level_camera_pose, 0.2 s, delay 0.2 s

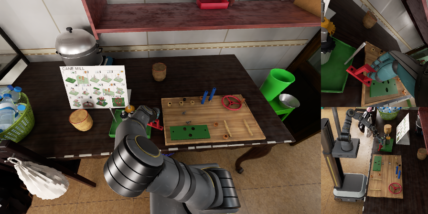R -33 654 424, 0 100 1, 46 -1 89, 10, tips 12 28 104, 18 50 105, 4 51 105. Base. Camera 1543, 0 79 61, 100 0 0
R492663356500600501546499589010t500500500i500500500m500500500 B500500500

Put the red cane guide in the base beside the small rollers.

R465663350500600501518500598000t503525489i499483492m500492496
